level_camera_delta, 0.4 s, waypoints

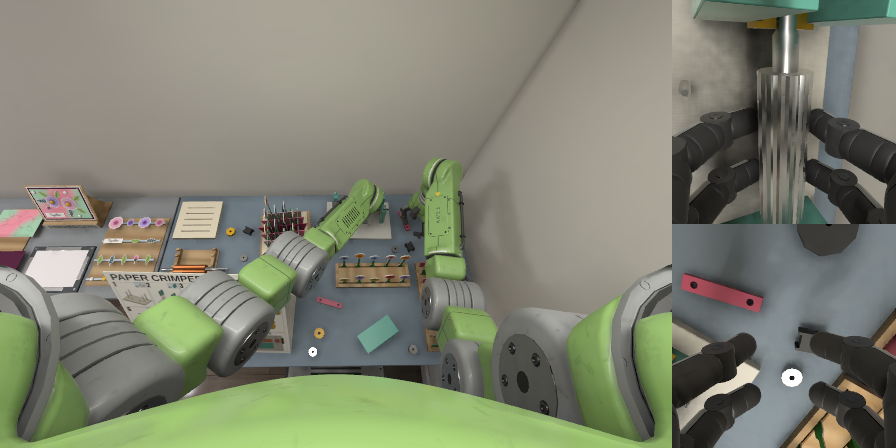R 253 784 412, 0 100 0, 56 0 -83, 32, tips 18 -24 147, 18 24 146, -18 24 146, -18 -24 146. L 79 846 509, 0 92 40, 1 -40 92, 24, tips 18 20 146, 18 -21 147, -18 -21 146, -18 20 146. Base. Head 0 62. Camera 892, 0 88 47, 100 0 0

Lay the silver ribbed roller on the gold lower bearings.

R521452461500500500501t500500500i500500500m500500500r500500500 L500486500500500500506t500503500i500497500m500497500r500504500 B500500500
